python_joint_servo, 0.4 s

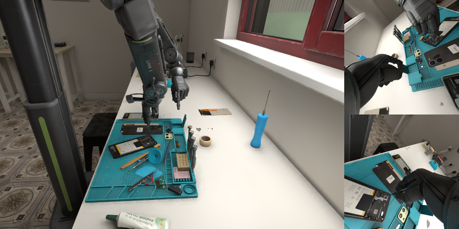R joints 48 57 -115 94 116 -14 -91, 278 -226 823, 1 -4 -100, -1 100 -4, 3, tips 12 32 104, 20 46 105, 5 47 105, -8 34 52, -18 34 47. L joints 58 -2 -120 53 114 -18 -45, 421 -120 842, -6 0 -100, -13 99 1, 0, tips 28 -65 79, 24 -89 104, 5 -33 54, -8 -32 49, -18 -31 46. Torso joints 924. Base. Camera 189 -866 1180, 25 86 -45, 96 -26 2
right.servo_j([0.833, 0.993, -2.003, 1.640, 2.027, -0.252, -1.591])
right.gripper.move(0.003)
right.move_thumb(0.012, 0.032, 0.104)
right.move_index(0.020, 0.046, 0.105)
right.move_middle(0.005, 0.047, 0.105)
right.move_ring(-0.008, 0.034, 0.052)
right.move_little(-0.018, 0.034, 0.047)
left.servo_j([1.018, -0.042, -2.098, 0.921, 1.990, -0.318, -0.788])
left.gripper.move(0.000)
left.move_thumb(0.028, -0.065, 0.079)
left.move_index(0.024, -0.089, 0.104)
left.move_middle(0.005, -0.033, 0.054)
left.move_ring(-0.008, -0.032, 0.049)
left.move_little(-0.018, -0.031, 0.046)
torso.move(0.924)
base.move(0.000, 0.000, 0.000)

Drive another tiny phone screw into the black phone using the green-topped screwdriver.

right.servo_j([0.893, 0.996, -2.153, 1.692, 2.046, 0.016, -1.361])
right.gripper.move(0.000)
right.move_thumb(0.013, 0.036, 0.103)
right.move_index(0.020, 0.045, 0.106)
right.move_middle(0.005, 0.046, 0.105)
right.move_ring(-0.008, 0.035, 0.052)
left.servo_j([1.018, -0.043, -2.097, 0.919, 1.990, -0.319, -0.789])
left.move_index(0.024, -0.092, 0.102)
base.move(0.000, 0.000, 0.001)
